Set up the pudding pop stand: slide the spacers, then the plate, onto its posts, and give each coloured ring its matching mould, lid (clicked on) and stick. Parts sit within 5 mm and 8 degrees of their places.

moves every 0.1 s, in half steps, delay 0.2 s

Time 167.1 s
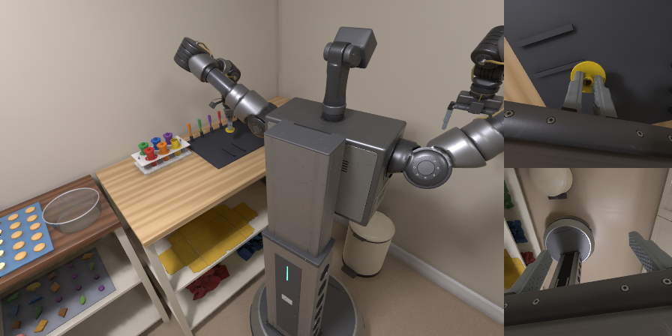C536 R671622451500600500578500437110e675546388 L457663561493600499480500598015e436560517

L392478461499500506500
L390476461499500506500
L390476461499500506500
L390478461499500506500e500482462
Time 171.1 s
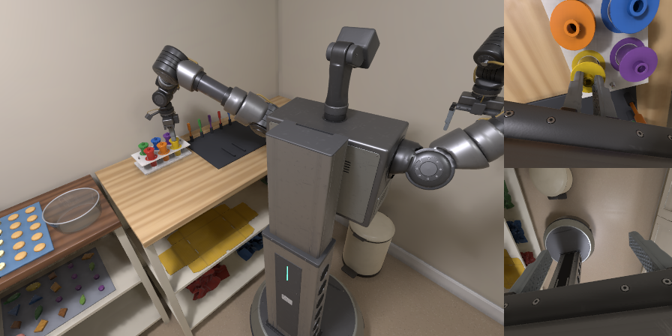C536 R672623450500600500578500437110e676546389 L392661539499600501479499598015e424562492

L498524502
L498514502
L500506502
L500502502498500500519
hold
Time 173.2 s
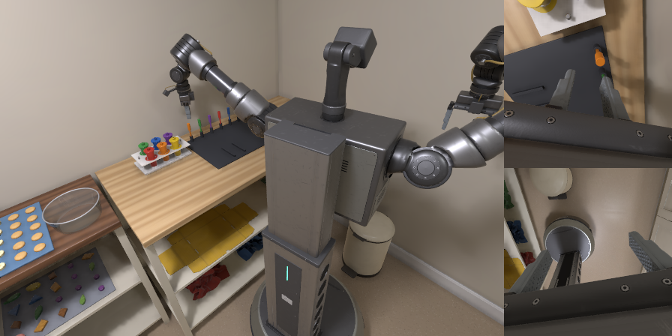C536 R671622451500600500578500437110e675546388 L410647572499600499479501598037e436557513

L522532542
L508518517
hold
L500498500
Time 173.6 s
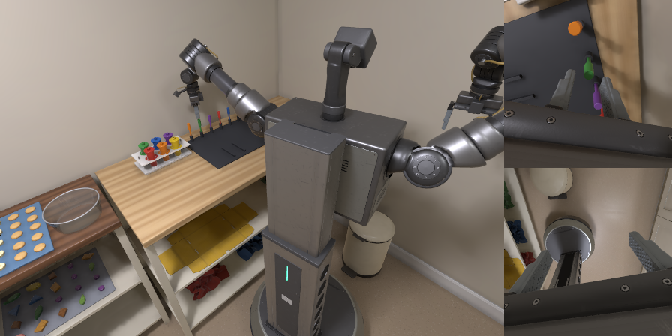C536 R671622451500600500578500437110e675546388 L416654584499600499479501598037e440564526

hold
hold
L502514500502500498500
L502530500
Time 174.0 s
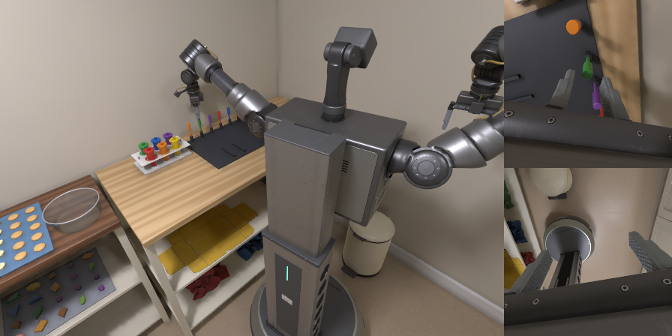C536 R671622451500600500578500437110e675546389 L416654584499600500479500598037e440564526

L500540498
L500540500
L500534500
L502524500
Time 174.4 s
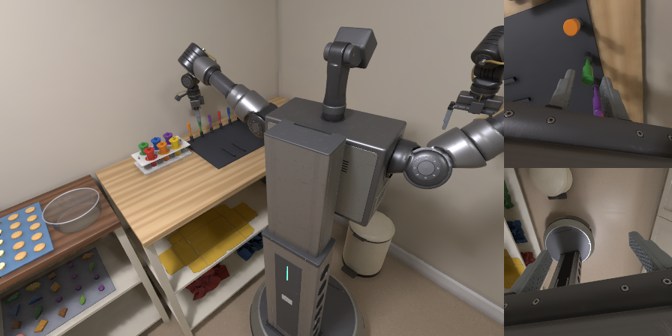C536 R671622451500600500578500437110e675546389 L417660584500600500479500598037e438567526

hold
L500502500
hold
L500500500500500500474
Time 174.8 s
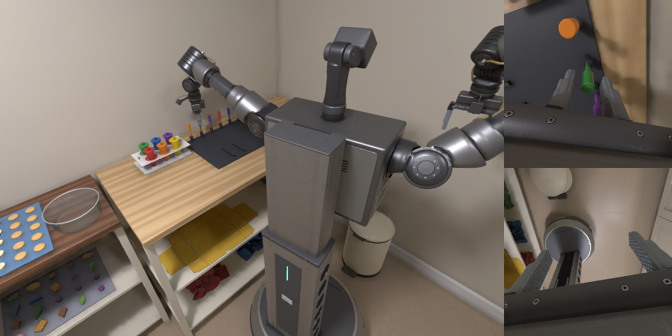C536 R671622451500600500578500437110e675546388 L417664584500600500479500598037e437570527

hold
hold
hold
hold
hold
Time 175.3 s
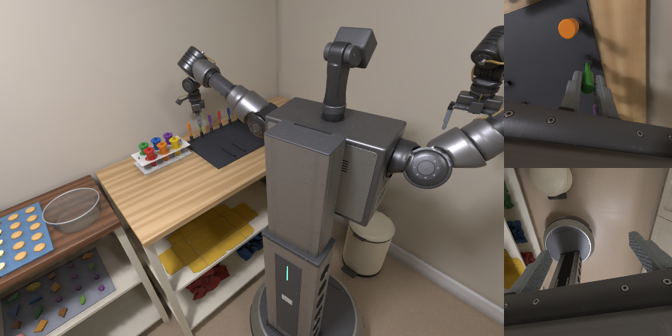C536 R671622451500600500578500437110e675546389 L417664584500600500479500598015e437570527

L500490500500500500494
L500474500500500500504
L500446500
L500414498
L495394494
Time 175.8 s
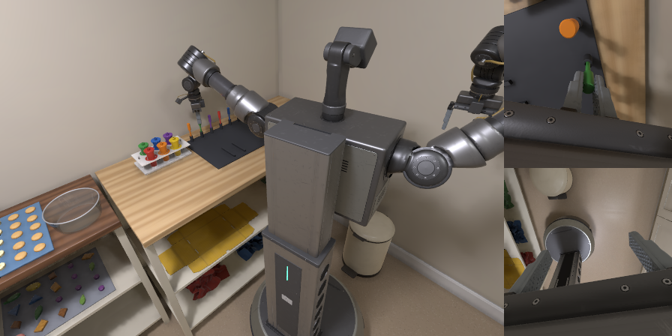C536 R671622451500600500578500437110e675546389 L417662584500600500479500598015e437569526

L489386487
L473394475
L451408457
L436432442
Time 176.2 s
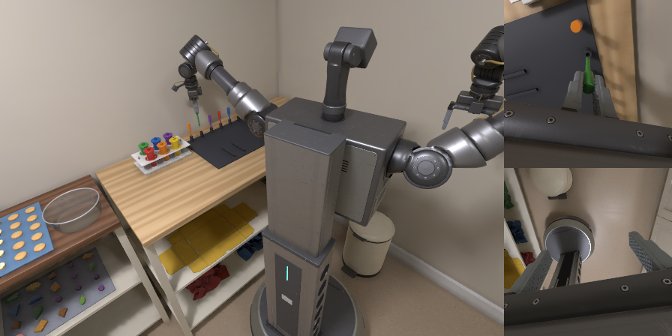C536 R671622451500600500578500437110e675546389 L416643583500600501479499598015e443559524

L423452431
L416468424
L416480422
L414488422
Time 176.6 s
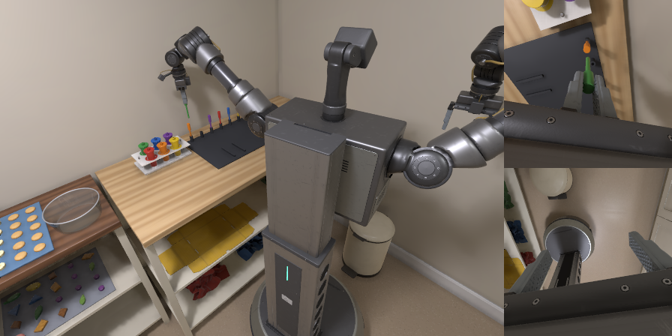C536 R671622451500600500578500437110e675546389 L406629575501600501479500598015e444552518

L414492420
L414496420
L414498420
L414502422
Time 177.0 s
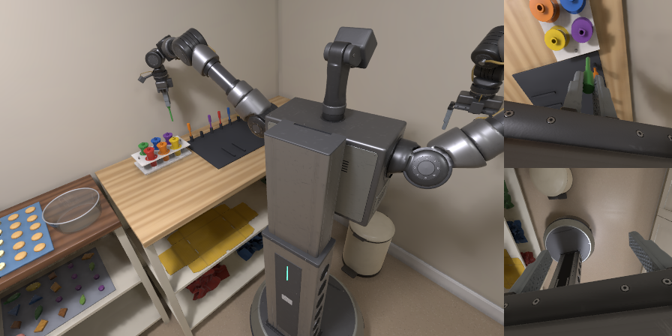C536 R671622451500600500578500437110e675546388 L387625558501600501479499598015e439553512

L414506422
L414516422
L420530428
L436540442
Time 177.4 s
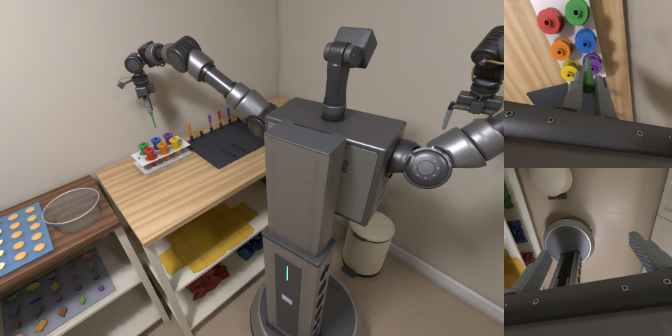C536 R671622451500600500578500437110e675546388 L372625544501600501479500598015e433558509

L462544466
L484534485
hold
L500504500
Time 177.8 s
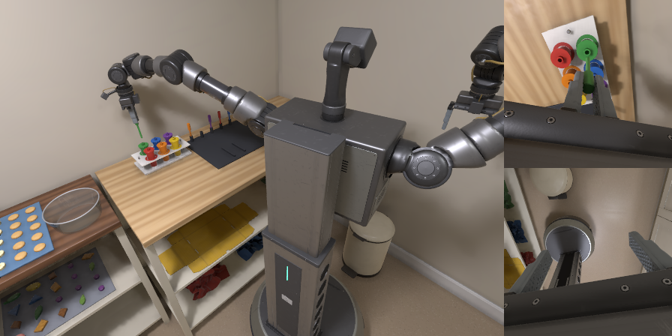C536 R671622451500600500578500437110e675546388 L357631531501600501479500598015e426568506

hold
hold
L502504500
L504510500500502502500
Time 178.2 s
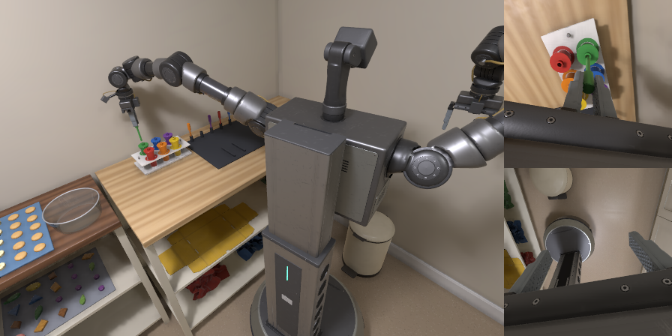C536 R671622451500600500578500437110e675546388 L356634531500600500479500598015e425569506

L502514500
L502514500
L500514500
L500514500
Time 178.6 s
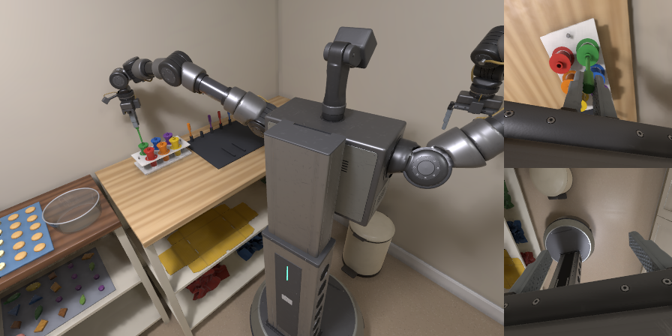C536 R671622451500600500578500437110e675546389 L357636531499600500480500598015e425568505

L500510500
hold
hold
hold
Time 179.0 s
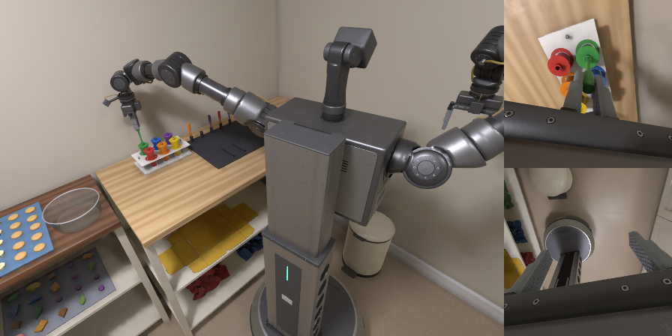C536 R671622451500600500578500437110e675546389 L357639531500600500480500598015e424569504

hold
L500516500
L500534500
L500550500
L500556500
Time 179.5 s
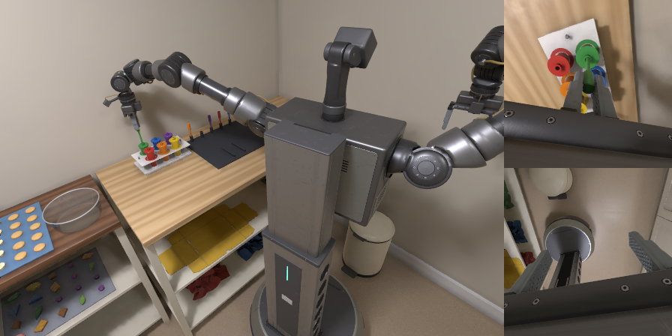C536 R671622451500600500578500437110e675546389 L357640531499600500480499598015e424569504

L500554500
L500548500
L500536498
L500522498
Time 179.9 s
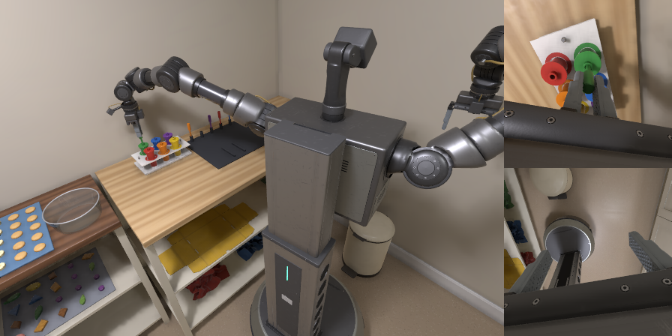C536 R671622451500600500578500437110e675546388 L357649531500600500480500598015e422573503

L500510500
hold
hold
L500500500500498500521
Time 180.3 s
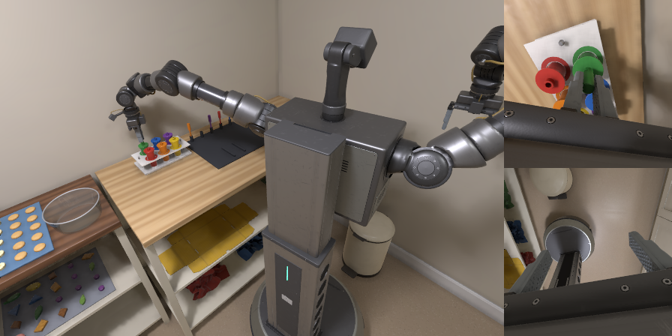C536 R671622451500600500578500437110e675546388 L357655530500600500480500598015e420576502

hold
hold
hold
L500496500
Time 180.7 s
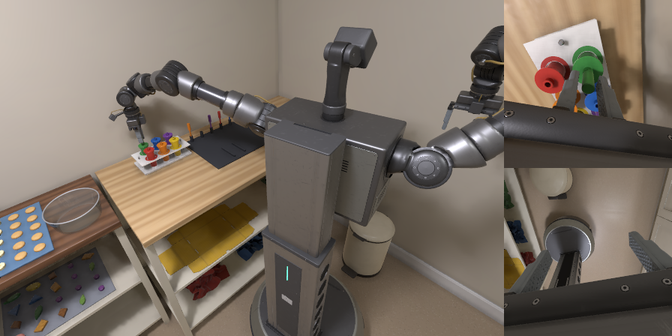C536 R671622451500600500578500437110e675546388 L357655531500600500479500598033e420576502

L500482500
L502462500
L507430505
L515406513
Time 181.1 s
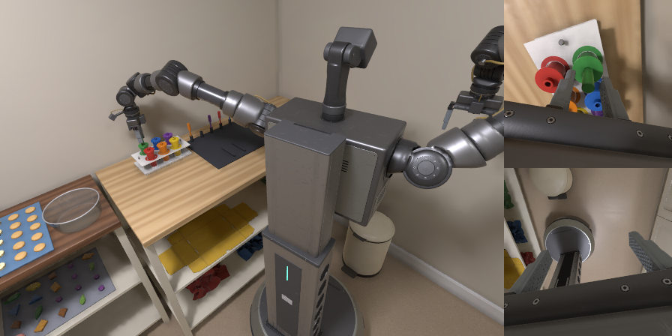C536 R671622451500600500578500437110e675546389 L357654531500600500479500598036e421575502

L531398527
L548410541
L566436558
L577462569
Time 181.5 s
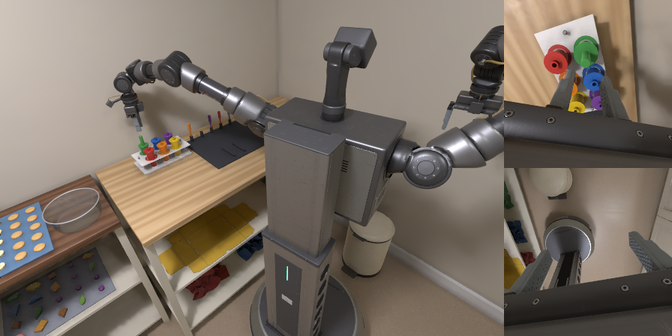C536 R671622451500600500578500437110e675546389 L359638533499600500479500598036e426567504

L584488576
L584504576
L584518576
L584524576
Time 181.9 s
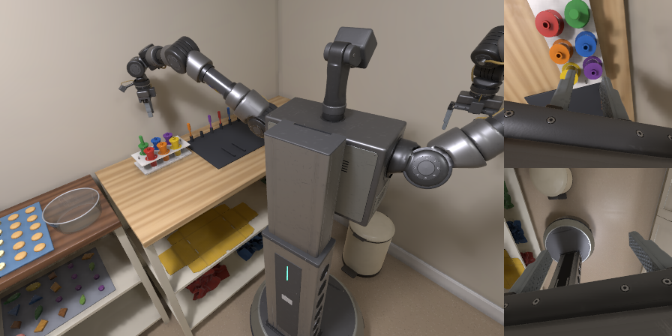C536 R671622451500600500578500437110e675546389 L374629546499600500479500598036e433557508

L586528578
L586528576
L584528576
L586530578
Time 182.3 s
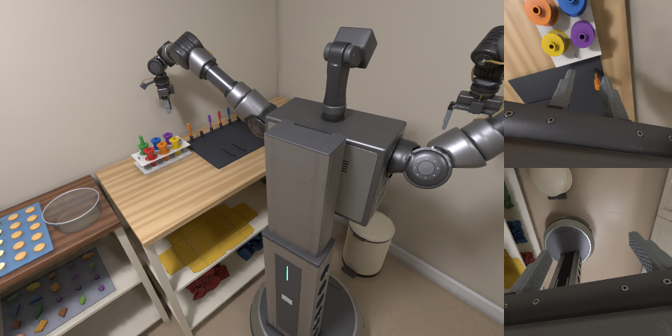C536 R671622451500600500578500437110e675546389 L391633561499600500479500598036e437555511

L584530576500500498500
L584528574
L584528576
L584528576
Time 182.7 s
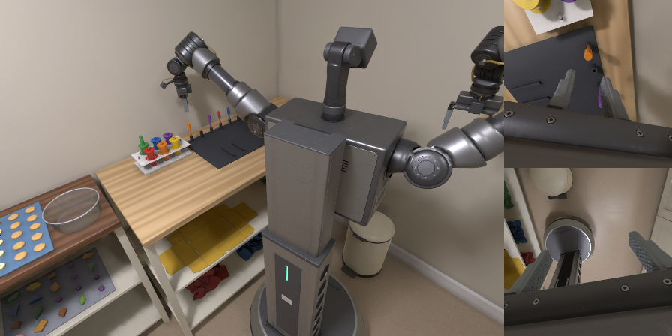C536 R671622451500600500578500437110e675546388 L408639576499600500479500598036e440557519

L584530576e540518558
L584532576
L582534572
L575536569
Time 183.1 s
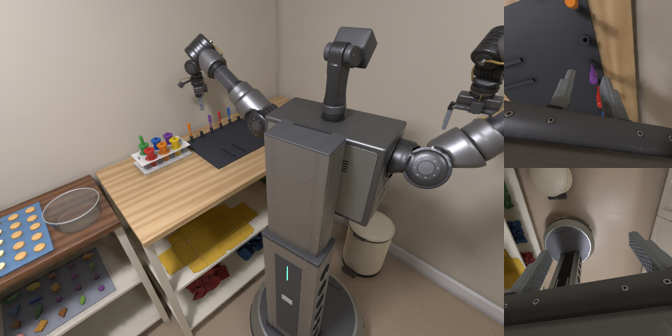C536 R671622451500600500578500437110e675546388 L425645591500600500479500598036e447561530

L557534551
L535530533
L516516515
hold
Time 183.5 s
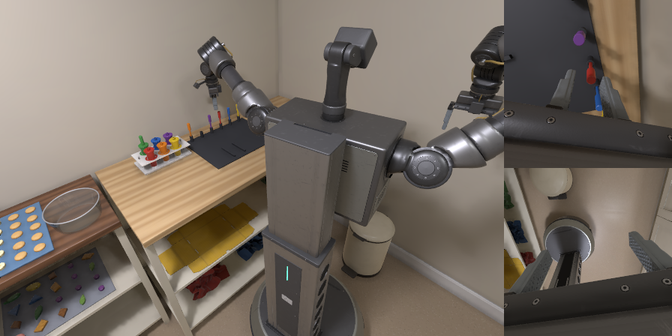C536 R671622451500600500578500437110e675546388 L439651603500600499479501598036e456566541

hold
L500500500
hold
L500508500
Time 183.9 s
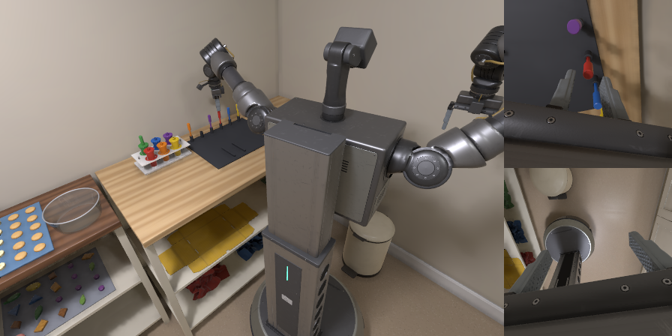C536 R671622451500600500578500437110e675546389 L442654606500600500479500598036e457567543

L500520500
L500534500
L500540500
L500538502
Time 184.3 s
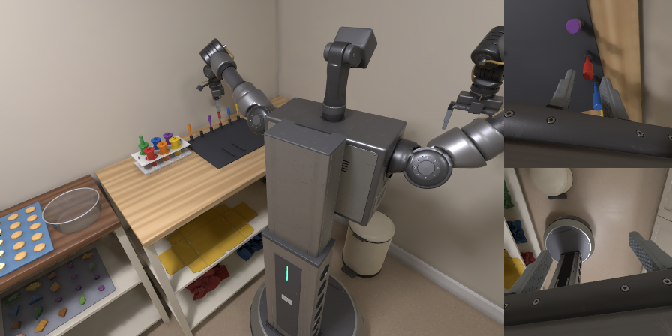C536 R671622451500600500578500437110e675546388 L442656606500600500479500598036e456568543

L500528500
L500516500
L500506500
hold
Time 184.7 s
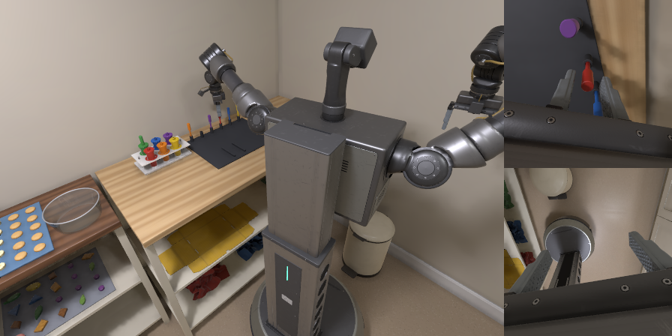C536 R671622451500600500578500437110e675546388 L442663606500600500479500598036e455572544

hold
L500500500500500500475
hold
hold
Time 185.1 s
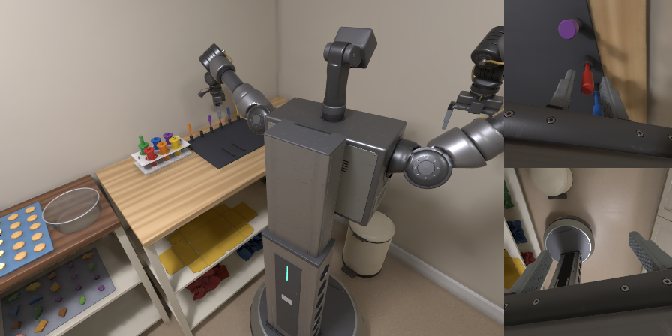C536 R671622451500600500578500437110e675546388 L442664606500600500479500598036e455573544

hold
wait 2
L500488498500500500494
L500470498
L502440500
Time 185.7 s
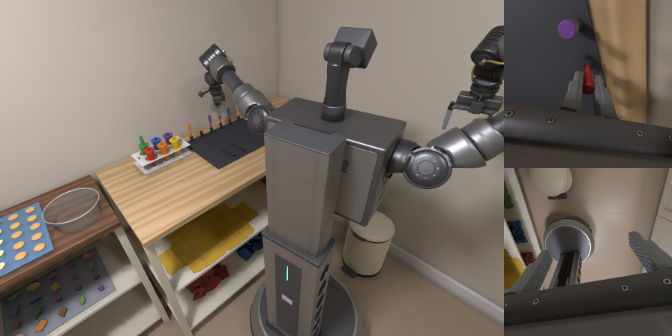C536 R671622451500600500578500437110e675546388 L442664606500600500479500598015e455573544

L502408500
L495386494
L486380483
L470394463
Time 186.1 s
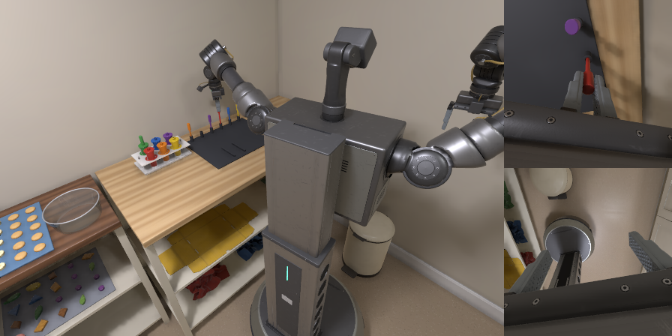C536 R671622451500600500578500437110e675546389 L442656606500600500479500598015e457567543

L452416439
L434442420
L425462411
L420478406
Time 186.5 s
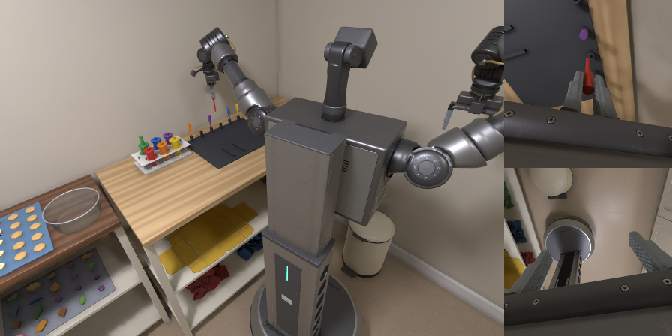C536 R671622451500600500578500437110e675546389 L437633600500600500479500598015e458556536

L420490406
L420498406
L420502404
L420502404
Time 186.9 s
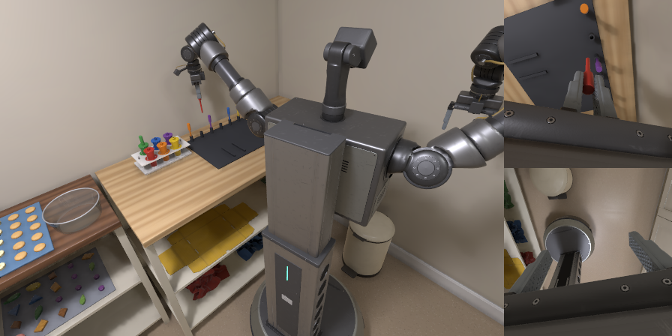C536 R671622451500600500578500437110e675546389 L421627582500600500479500598015e448550521

L420502404e471490435
L422502405
L422500403
L422500405
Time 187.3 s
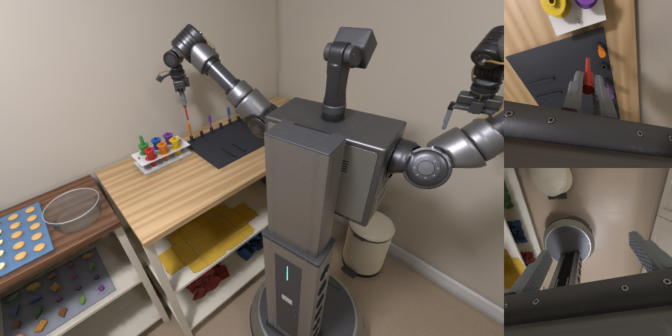C536 R671622451500600500578500437110e675546389 L405628563500600500479500598015e440549507

L420502406
L420504406
L420504406
L420508406
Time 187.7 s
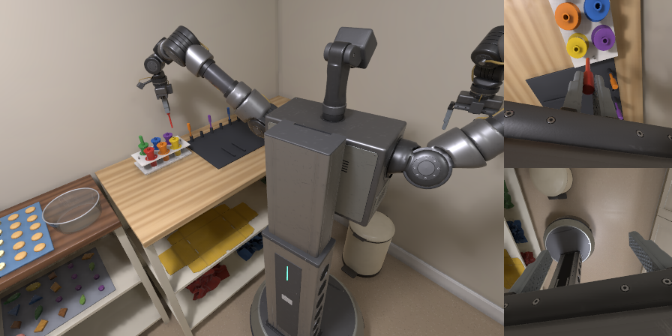C536 R671622451500600500578500437110e675546389 L389628544500600500479500598015e435548496

L425514409
L436520422
L454526446
L475524470
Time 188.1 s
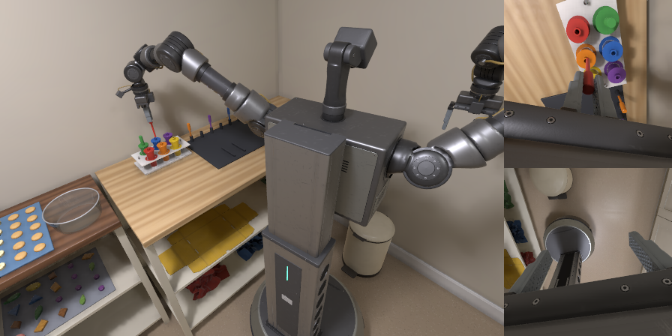C536 R671622451500600500578500437110e675546388 L375629528500600500479500598015e431551490

L491514489
hold
hold
hold
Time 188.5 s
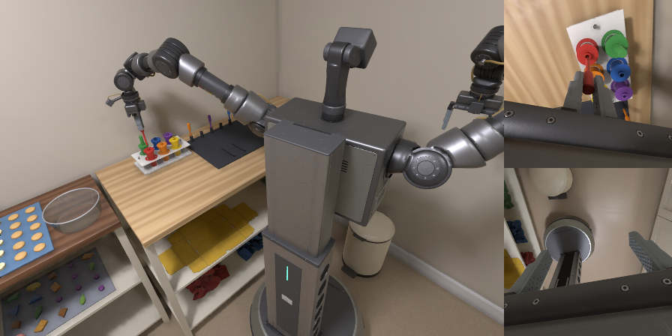C536 R671622451500600500578500437110e675546388 L367634518500600500479500598015e428555488

L500504500
L500512500
L500516500
L500516500
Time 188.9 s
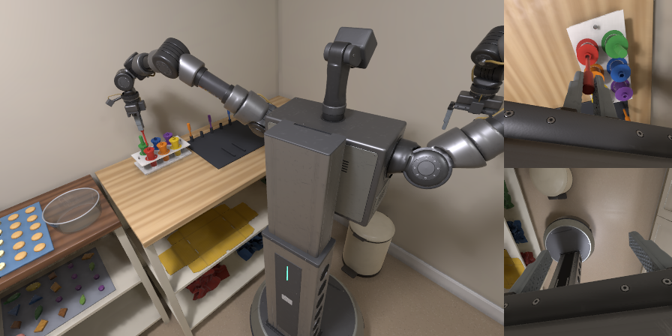C536 R671622451500600500578500437110e675546388 L367634518500600500479500598015e428555488

L500516498
L502516498
L502510500
hold
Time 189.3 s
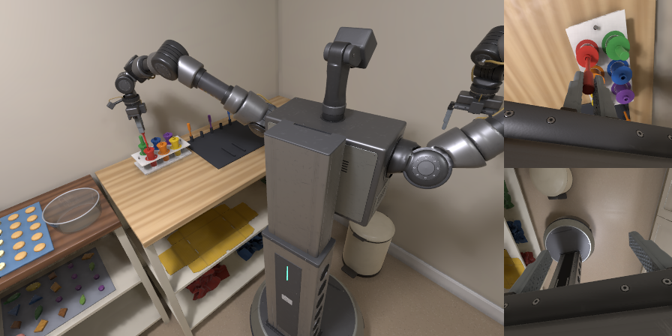C536 R671622451500600500578500437110e675546389 L367637518500600500479500598015e427556487

L500500500
hold
hold
L500516500
L500532500
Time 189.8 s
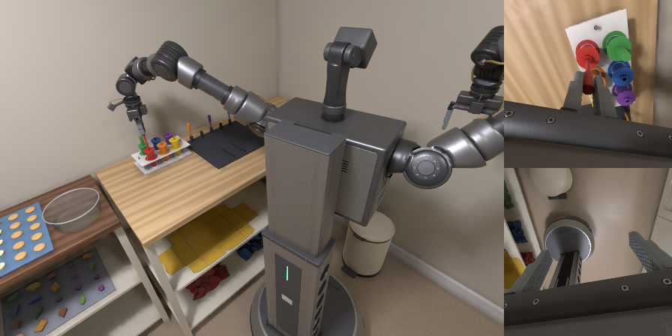C536 R671622451500600500578500437110e675546388 L367639518500600500479500598015e426557486

L500550500
L500558500
L500556500
L498548500
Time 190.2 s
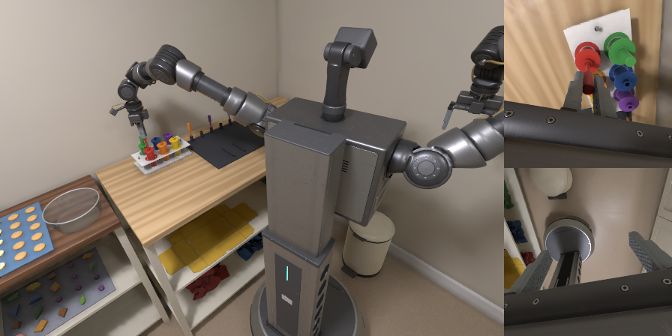C536 R671622451500600500578500437110e675546388 L367646518500600500479500598015e424560485

L500534500
L502522500
L500510500
L500504500
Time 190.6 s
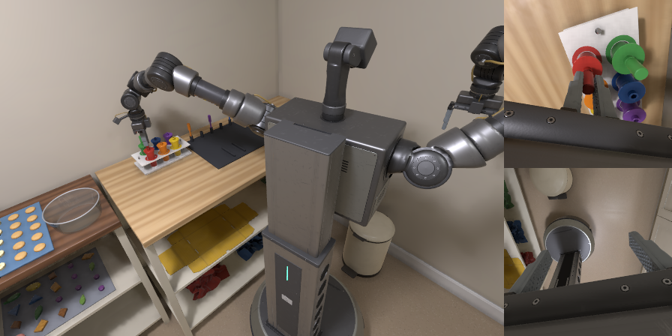C536 R671622451500600500578500437110e675546388 L367654518500600500479500598015e421565484

hold
hold
hold
L500498500500500500521
hold
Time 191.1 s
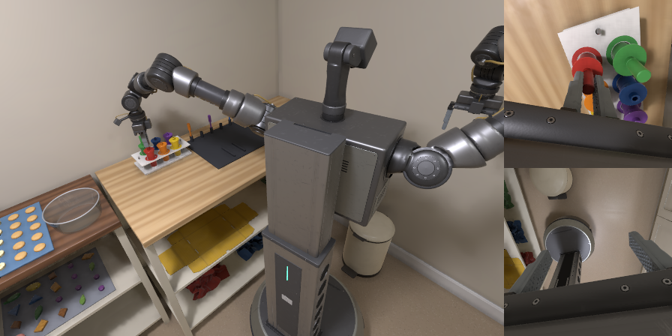C536 R671622451500600500578500437110e675546388 L367656518500600500479500598015e421566484

hold
hold
L500490500
L502472500
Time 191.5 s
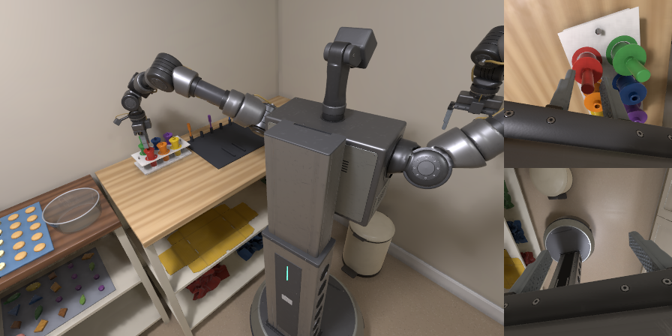C536 R671622451500600500578500437110e675546388 L367655518500600500479500598036e421565484

L504444504
L511412509
L523396524
L538400542
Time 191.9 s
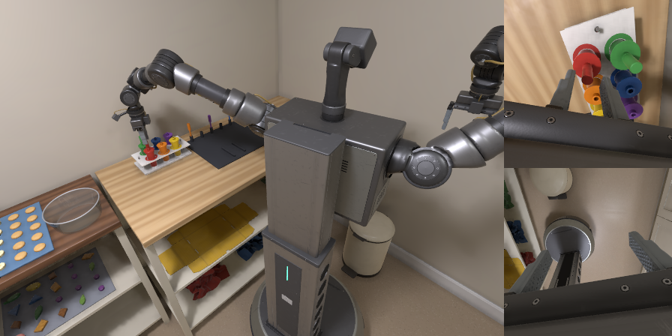C536 R671622451500600500578500437110e675546389 L368648519500600500479500598036e422563485

L555422563
L568448578
L575476587
L577498591
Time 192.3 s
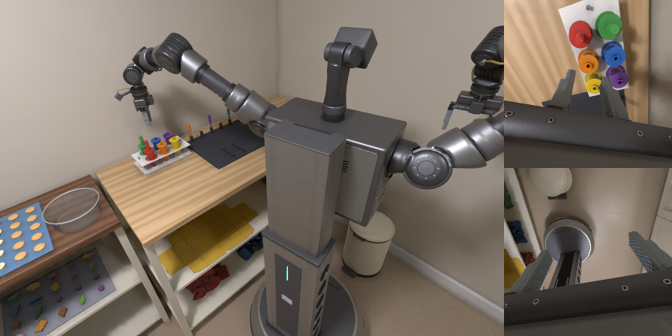C536 R671622451500600500578500437110e675546389 L376630528499600500479500598036e430552489

L579512591
L579522591
L577526591
L577526589
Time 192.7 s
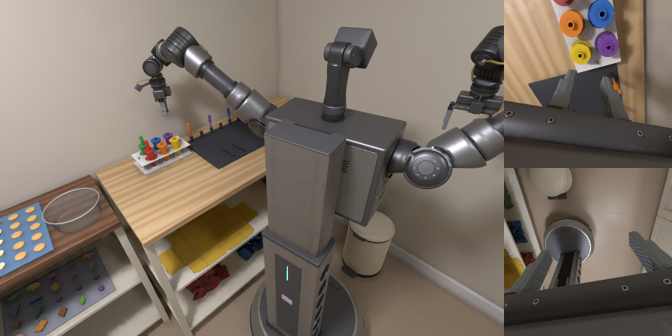C536 R671622451500600500578500437110e675546389 L390629543500600500479500598036e435549496

L577526589
L579526589
L579526591
L577526591
